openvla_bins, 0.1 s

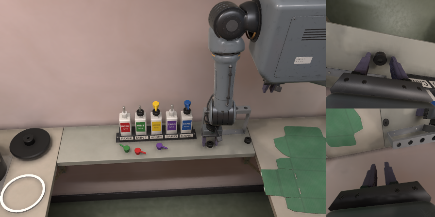R 504 -93 1576, -3 50 86, -100 4 -6, 24. L 242 179 1703, -1 71 70, -100 4 -5, 55. Base. Camera 1336, 1 -71 -70

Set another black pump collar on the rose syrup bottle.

128 128 128 128 128 128 66 128 128 128 128 128 128 150 128 128 128
